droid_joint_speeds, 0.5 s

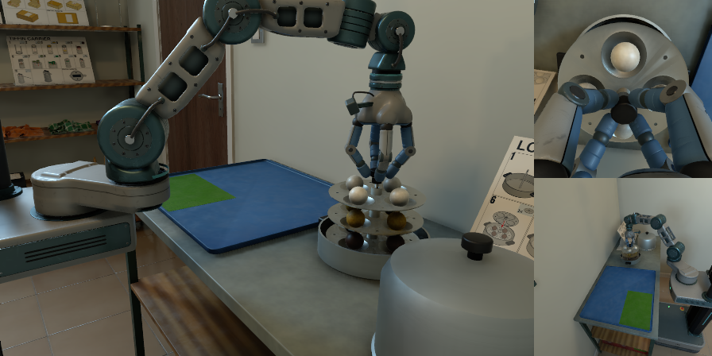R joints 54 -29 33 68 1 78 -79, 572 -338 1007, 0 0 -100, 61 79 0, 25, tips 0 -20 157, 22 0 157, 0 23 158, -22 0 157. Torso joints 582. Base. Camera -79 -905 1243, 54 79 -29, 83 -56 1

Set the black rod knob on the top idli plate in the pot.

[0.00, 0.00, 0.02, 0.02, 0.01, -0.03, -0.01, 0.94, 0.000, 0.000, 0.000, 0.000, 0.000, 0.000, 0.000, 0.000, 0.000, 0.000, 0.000, 0.000, 0.000, 0.000, 0.000, 0.000]
